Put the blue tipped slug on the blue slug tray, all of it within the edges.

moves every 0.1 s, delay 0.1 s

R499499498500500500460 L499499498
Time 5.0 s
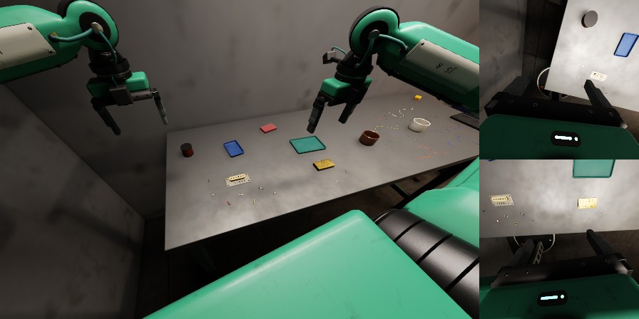C547 R566565347500600500591500541110e645539306 L437562341500600500592499540110e376519271

R494502499500500500460
R485506499500500500460e492490509
R472511499500500500460e486485517
R459517499501500500460e479481525
R451522500e473477530
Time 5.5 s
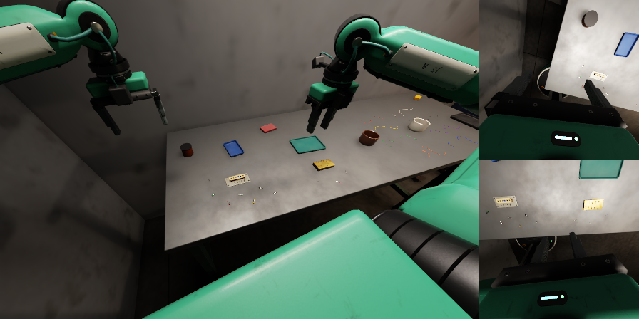C547 R557569347500600500591500541032e642535310 L436562341500600500592500540110e375520271

R449524500
R450525499 L500499499
R451526499
R452527499e457479531
R453529500e454481530
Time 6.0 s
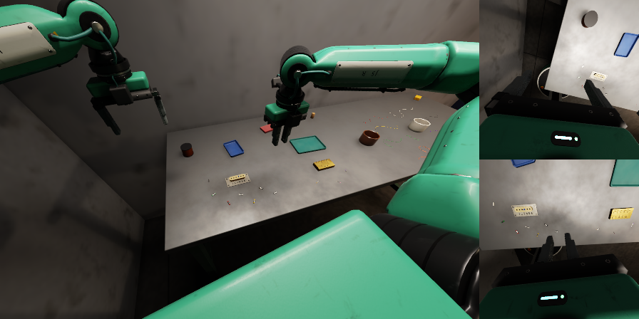C547 R532583347501600500591499541024e625523326 L437562341500600500592500540110e376519271

R454531500
R456533500
R460534500
R466534500
R473533499e465506518
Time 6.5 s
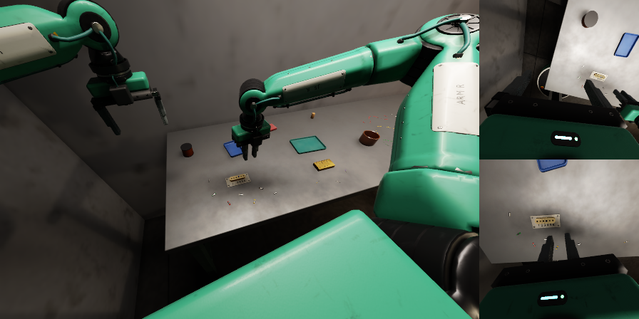C547 R510601347501600500591499541024e601518341 L437562341500600500592500540110e376519271

R480531499
R487526500
R493522500
R497516500
R499511499
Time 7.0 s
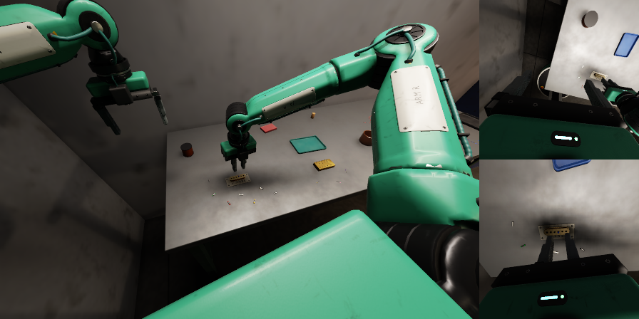C547 R502615347500600500591500541024e587522348 L437562341500600500592499540110e376519271

R499505499
hold
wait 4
R501499498
hold
hold
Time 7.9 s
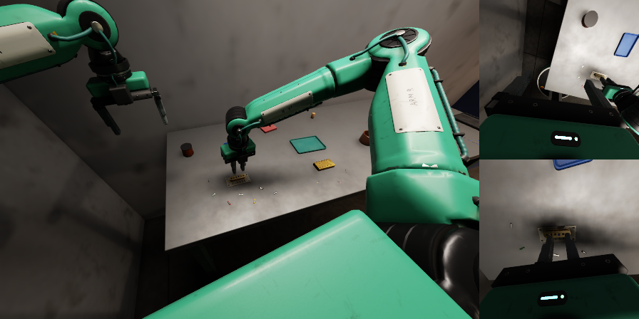C547 R501618347500600500591500541024e586524349 L437562341500600500592499540110e376519271

hold
R500504497
R501509495
R501512495
R501512496e498511504
R501510498e500514504
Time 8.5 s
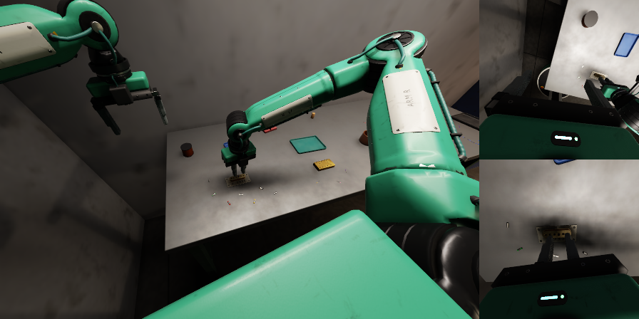C547 R502621346500600500591500541024e586525349 L437562341500600500592499540110e376519271

R501508499e501515504
R500505499e500510503
R500503498
hold
R500500499
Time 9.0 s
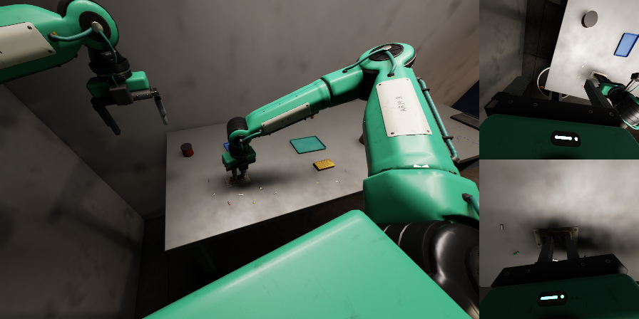C547 R502625345500600500591500541024e586530351 L437562341500600500592499540110e376519271

R500500499500500500476
hold
R500499499
hold
hold
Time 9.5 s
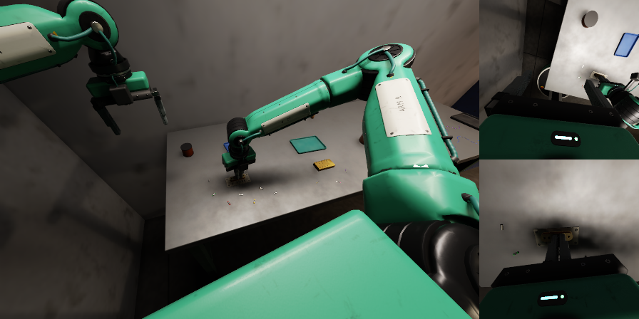C547 R502625345500600500591500541003e586531351 L437562341500600500592499540110e376519271

R500496500
R500493499
R500488499
R500485499
R500485499
R500488499
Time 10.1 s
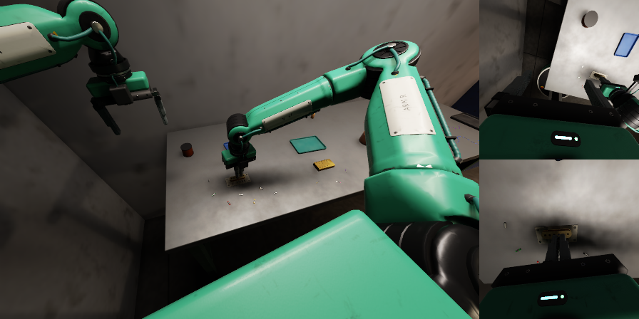C547 R502621345500600500591500541003e587529350 L437562341500600500592499540110e376519271

R500493499
hold
R500499499
hold
R500498500
R499496509
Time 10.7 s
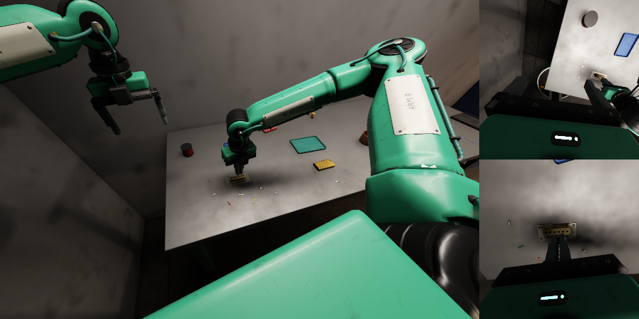C547 R502618346500600500591500541003e588528349 L437562341500600500592499540110e376519271

R498494520
R496494535e495501502
R495494546e491501503
R494495550
R494497549
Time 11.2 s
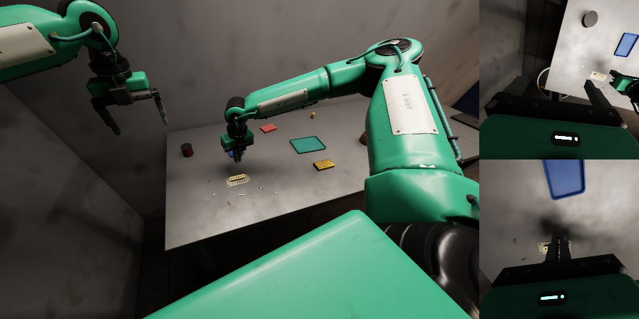C547 R500616362500600499591500541003e587528350 L437562341500600500592499540110e376519271

R495500545
R496502540
R496504535
R496506531e482507506
R497510523
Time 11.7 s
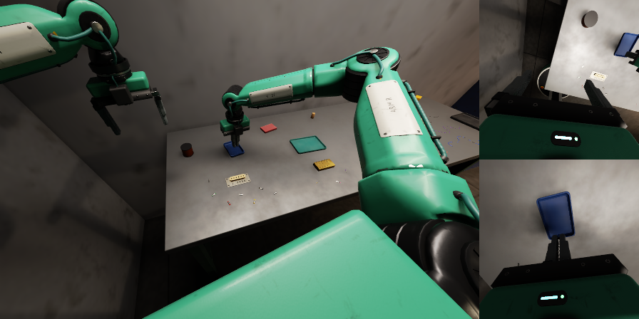C547 R497617385500600499591500541003e581533352 L437562341500600500592499540110e376519271

R497513516
R499514509
R500513504
R500509500
R500506499
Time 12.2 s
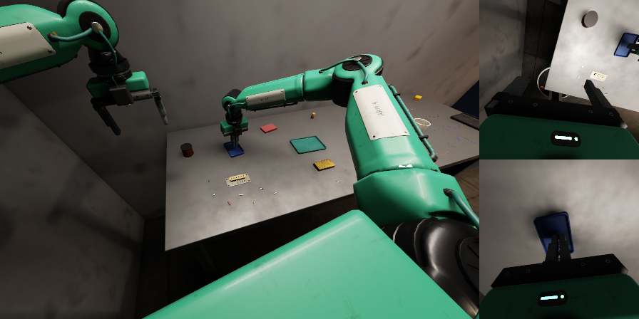C547 R496624391500600500591500541003e576537354 L437562341500600500592499540110e376519271

hold
hold
R500500499500500500520
hold
hold
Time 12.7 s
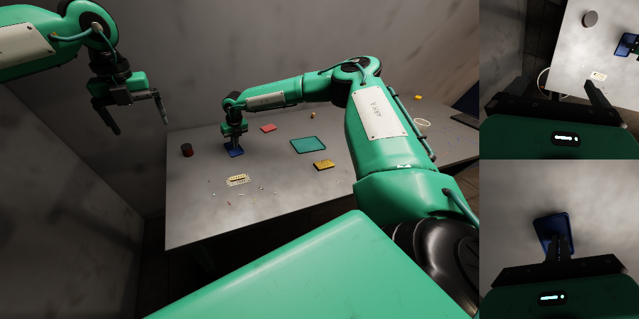C547 R496625391500600500591500541014e576538355 L437562341500600500592499540110e376519271

hold
R500497499
R500494499
R500489499500500500540
R500480498500500500540
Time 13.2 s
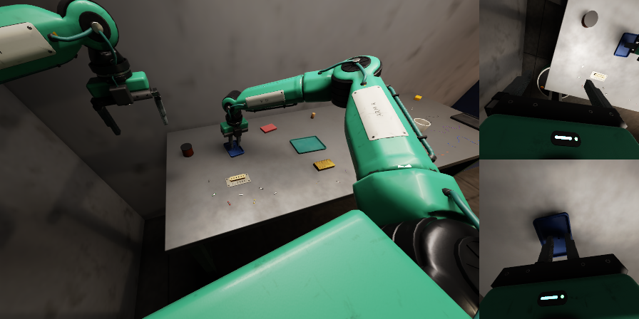C547 R496625391500600500591500541023e576537354 L437562341500600500592499540110e376519271

R500471498500500500540
R500465499500500500540
R500464499500500500540e500484496
R500471499500500500521
R500480498
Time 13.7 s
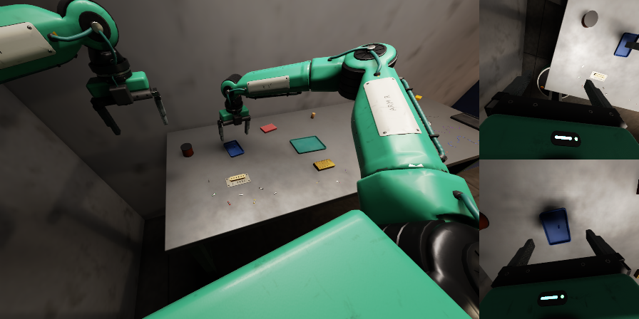C547 R496609391499600500591501541110e578531353 L437562341500600500592499540110e376519271

R500490499
hold
hold
hold
hold
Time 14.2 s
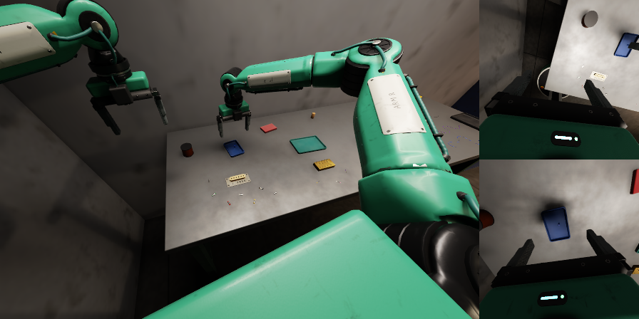C547 R496605391500600500591500541110e579528352 L437562341500600500592499540110e376519271

hold
hold
hold
hold
hold
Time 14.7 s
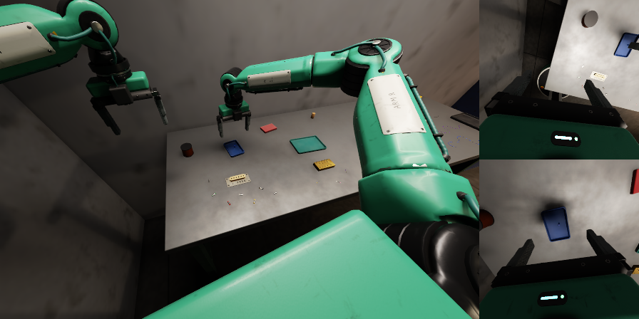C547 R496605391500600500591500541110e579528352 L437562341500600500592499540110e376519271

done
